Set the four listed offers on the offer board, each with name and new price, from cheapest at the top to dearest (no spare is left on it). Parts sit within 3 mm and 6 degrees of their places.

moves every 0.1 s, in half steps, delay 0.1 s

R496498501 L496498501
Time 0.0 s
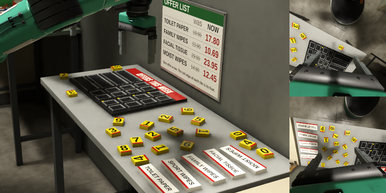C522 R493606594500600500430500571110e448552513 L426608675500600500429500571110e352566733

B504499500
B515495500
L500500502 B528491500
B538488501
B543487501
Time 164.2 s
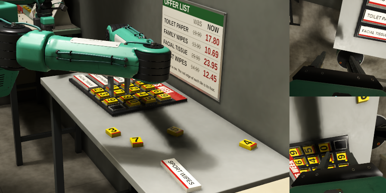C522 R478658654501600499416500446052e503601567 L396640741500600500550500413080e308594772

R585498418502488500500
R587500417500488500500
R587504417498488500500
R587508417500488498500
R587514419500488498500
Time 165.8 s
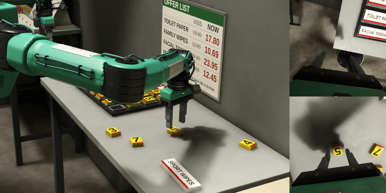C522 R525667610500600500429500430052e486599525 L396640741500600500550500413080e308594772

R496498503
hold
R496496501
hold
hold
hold
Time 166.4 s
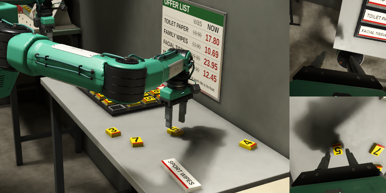C522 R525667610500600500429500430052e486599525 L396640741500600500550500413080e308594772

R498512500500498500500e508496509
R498526500500496500500
R498526500
R498522500500498500500
R498512500
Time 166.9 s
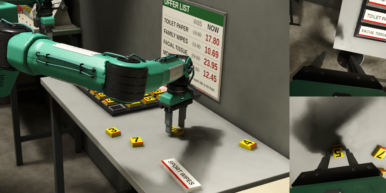C522 R525672610499600500431500428052e487599526 L396640741500600500550500413080e308594772

R498506498500500500472
hold
hold
hold
hold
hold
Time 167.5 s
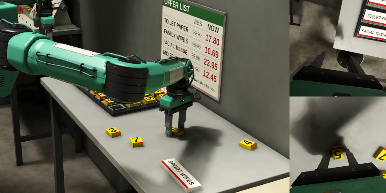C522 R525674610499600500431500428048e487599527 L396640741500600500550500413080e308594772

hold
hold
R498494500
R498482500
R496466501
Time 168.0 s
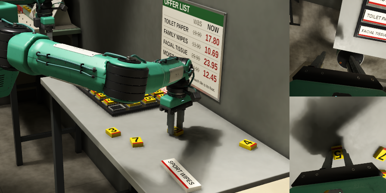C522 R525673610499600500431500428033e487599527 L396640741500600500550500413080e308594772

R487452506500510498500
R477442516500522500500
R459442534500540500500
R440452549498560502500
R424472563498578502500
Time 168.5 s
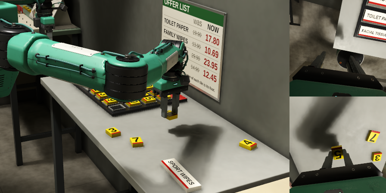C522 R518659616500600500415500447033e487598527 L396640741500600500550500413080e308594772

R413488571500588502500e529500546
R408498574500594502500e533500557
R408504574500596502500e535502569
R408510574500596502500
R410514573500596502500
